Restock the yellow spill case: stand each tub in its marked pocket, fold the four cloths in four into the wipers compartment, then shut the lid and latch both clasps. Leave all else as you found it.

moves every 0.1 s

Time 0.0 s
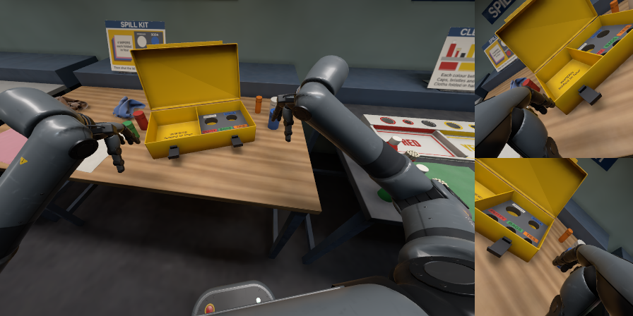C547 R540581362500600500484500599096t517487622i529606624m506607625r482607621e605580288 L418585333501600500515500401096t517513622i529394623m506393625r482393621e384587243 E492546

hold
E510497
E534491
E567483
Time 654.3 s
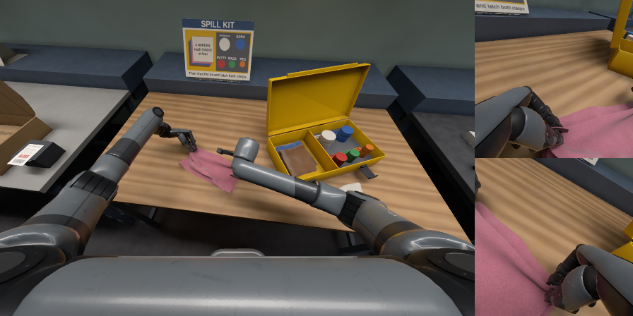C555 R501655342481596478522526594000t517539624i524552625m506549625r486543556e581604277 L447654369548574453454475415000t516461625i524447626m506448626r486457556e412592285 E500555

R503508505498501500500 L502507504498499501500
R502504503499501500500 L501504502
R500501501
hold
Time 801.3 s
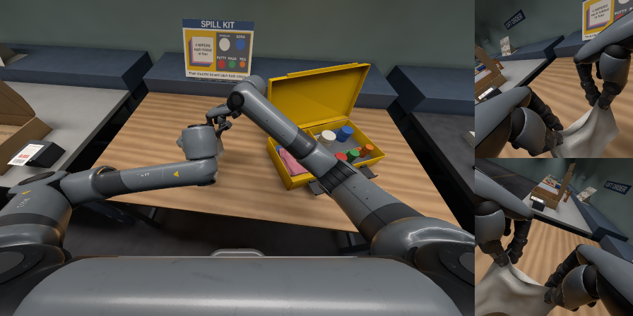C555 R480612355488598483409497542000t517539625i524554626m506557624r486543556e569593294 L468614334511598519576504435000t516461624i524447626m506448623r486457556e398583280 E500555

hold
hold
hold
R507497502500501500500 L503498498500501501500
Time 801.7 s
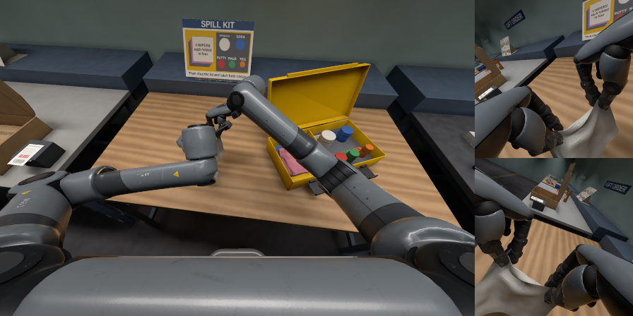C555 R480612355488598482409497542000t517539625i524554626m506557624r486543556e569593294 L468614334511598519576504435000t516461624i524447626m506448623r486457556e398583280 E500555

R512495502500502500500 L507496498500502501500
R518493501501503500500 L512494498500503500500e506495510
R523491501501504499500 L517492498499503500500e506488516
R529490499500505499500 L522490497499505500500e509482521
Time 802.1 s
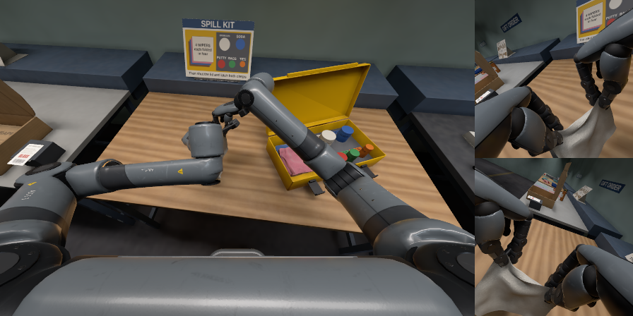C555 R486610354488598483411496545000t517539625i524554626m506557624r486543556e573594292 L473611334511598518574504433000t516461624i524447626m506448623r486457556e401581284 E500555

R533489498500506499500 L526489496500506500500e512481522
R537491495500507499500 L528490493500506500500e515482522
R538491493500507499500 L529492491499507500500e516485520
R538493491500507499500 L529493491499507500500e518488518
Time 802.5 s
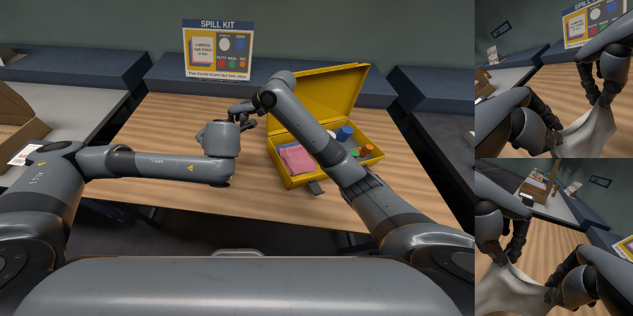C555 R502605351486598484416497554000t517539625i524554626m506557624r486543556e583595287 L487607332513598517567504426000t516461624i524447626m506448623r486457556e407574294 E500555

R538493491500507499500 L529494491499507499500e519490516
R538493491500507499500 L529494491499507499500e521491515
R538493490499507498500 L530494490499507500500e522494514
R538494490499507498500 L530494490499507500500e522491514
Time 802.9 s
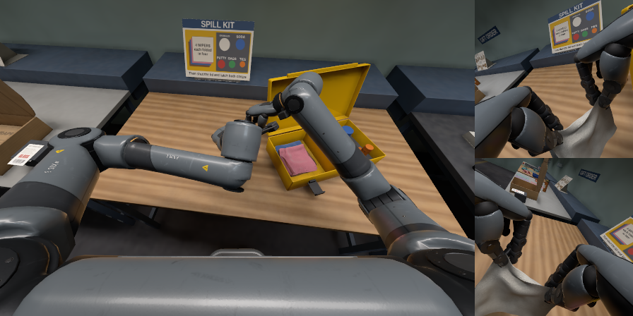C555 R517603346485598485422498562000t516539625i524554626m506557624r486543556e593597278 L500605328515598515559503420000t516461624i524447626m506448623r486457556e417570300 E500555

R538494490499507498500 L530495491499508499500e521484514
R538494490500507498500 L530495491499508499500e521475515
R538494490500507499500 L530495491499507500500e522470515
R538495490499507499500 L530496491499507500500e524470513
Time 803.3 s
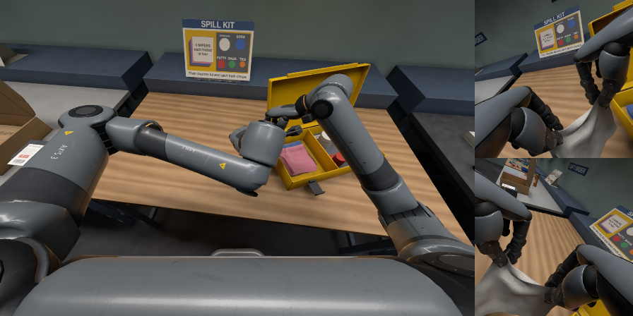C555 R532601341484598485428499570000t516539625i524554626m506557624r486543556e601597268 L513602325517598512551502414000t516461624i524447626m506448623r486457556e427561307 E500555

R538496490499507498500 L531497492498507499500e524467511
R538497490499507498500 L531497492498507499500e526467509
R538498490499507499500 L530498492499507500500e526477506
R538498490499507499500 L530499492499507500500e526490504
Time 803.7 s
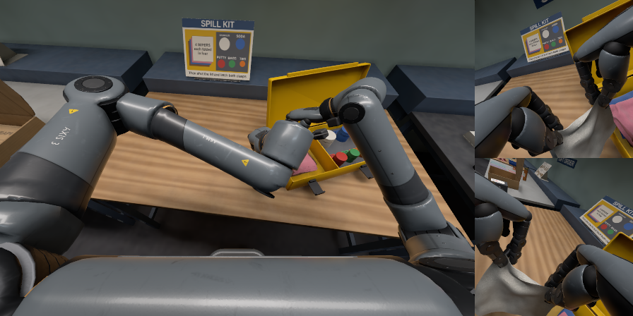C555 R547600336483598485435500576000t516539625i524554626m506557624r486543556e608597258 L527601322519598509542500409000t516461624i524447626m506448623r486457556e438548311 E500555

R538498490500507498500e512496474 L531499492499507499500
R538499490499506498500 L531499492499507499500
R538499490499506498500 L531499493499507500500
R537500490499507499500 L531501493499507500500
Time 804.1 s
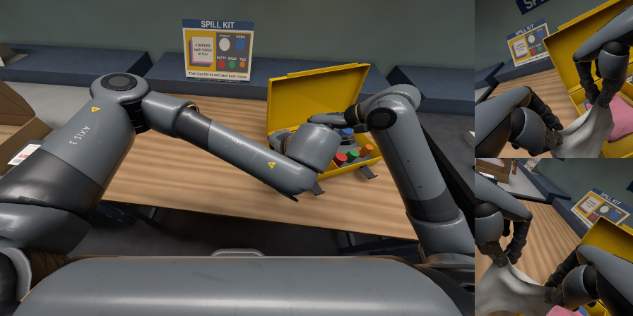C555 R562600332483598486443502582000t516539625i524554626m506557624r486543556e612596247 L541601320520598506533499406000t516461624i524447626m506448623r486457556e449548312 E500555

R538499491500507499500 L531500493499507499500
R538500490499507498500 L531500493499507499500
R537500489499507498500 L531500493499507500500
R537499490499506498500 L531501493499507500500
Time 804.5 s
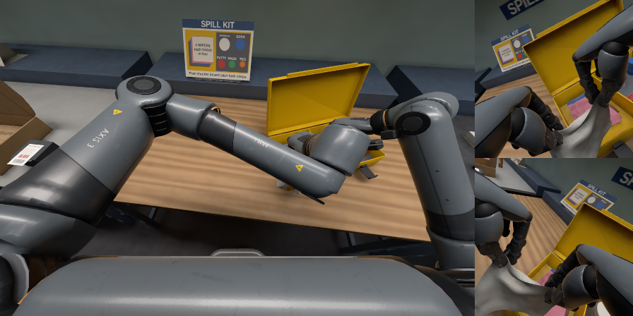C555 R576600327482598487451503587000t516539625i524554626m506557624r486543556e613596238 L554601317521598502524497403000t516461624i524447626m506448623r486457556e460548310 E500555

R538499490499506499500 L532501493499506499500
R538500490499507499500 L532501493499506499500
R536501490499507498500 L530502493499507499500e524499493
R530507491499505498500e499501487 L525508495499506499500e518500494
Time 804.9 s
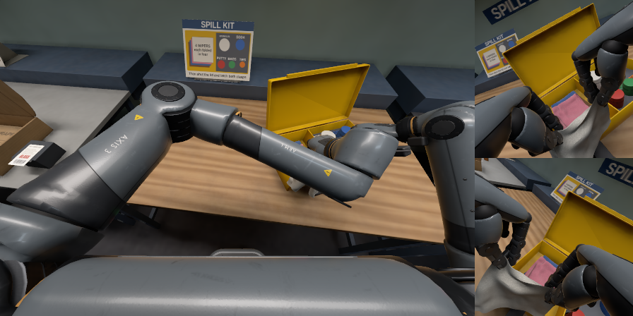C555 R591602323482597487459505591000t516539625i524554626m506557624r486543556e613596230 L568603315522598499515496401000t516461624i524447626m506448623r486457556e470550308 E500555

R523514493498504498500e498504491 L518514496498504499500
R514517497497503498500 L509518498498503499500
R507516501498501498500 L503517500498501499500
R503516502498500499500 L499518501498500499500
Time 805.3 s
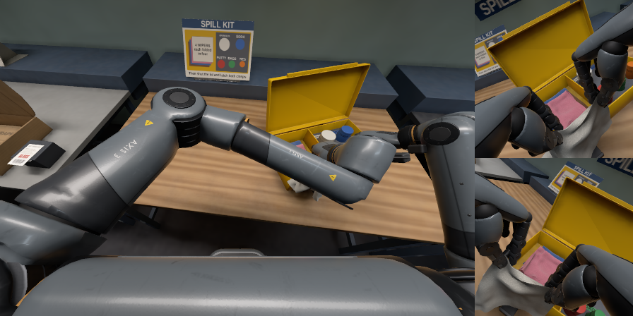C555 R595607321482597485462508592000t516539625i524554626m506557624r486543556e612597227 L572609314523597496513493401000t516461624i524447626m506448623r486457556e474551306 E500555

R502515501498500499500 L498516500498501499500
R503512500 L498513500
R503509500 L498510500499500500500
R503505501500501499500 L499506500
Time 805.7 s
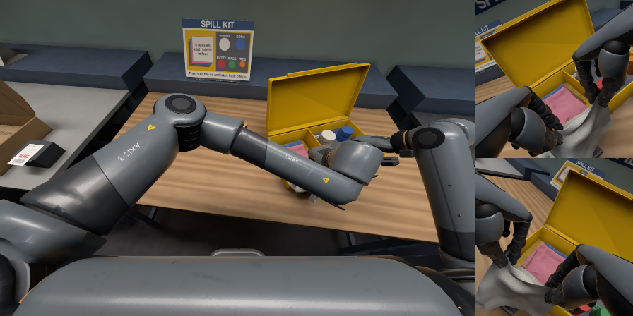C555 R595613322483597483461510592000t516539625i524554626m506557624r486543556e612598226 L572614315524597494512491401000t516461624i524447626m506448623r486457556e474554306 E500555

hold
hold
R502500500
hold
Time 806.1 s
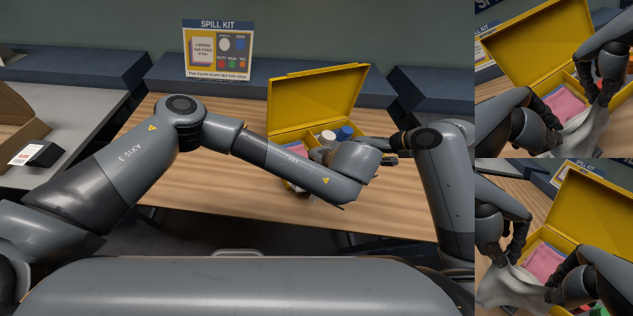C555 R595613322483597483462510592000t516539625i524554626m506557624r486543556e612598226 L572615315524597494512490401000t516461624i524447626m506448623r486457556e474555306 E500555

R502499500500500499500
hold
hold
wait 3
R502495501 L498496499
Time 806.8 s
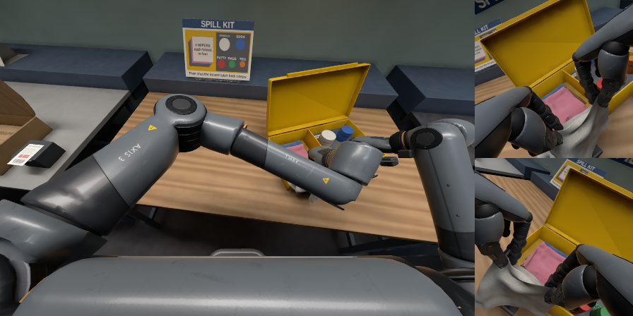C555 R595613322483597482462510592000t516539625i524554626m506557624r486543556e612598226 L572615315524597494512490401000t516461624i524447626m506448623r486457556e474555306 E500555

R502490501502501500500 L498491500502500501500
R502484502503501500500 L498485501503500501500
R501479502504500500500 L497480501504501502500
R501473503505500501500 L496474502505501502500e499483502
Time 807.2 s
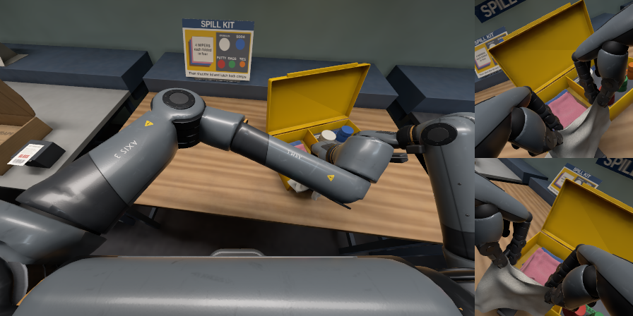C555 R595607322482597486462506592000t516539625i524554626m506557624r486543556e612597227 L572609315523597497512494401000t516461624i524447626m506448623r486457556e474552306 E500555

R501468504506501501500 L496469503506500502500e501481501
R500465504507501501500 L496466503507500503500e502480501
R500463504508500502500e503499505 L496464503507501503500e501479500
R500463504508500502500e503499512 L496464503507501503500e500481500
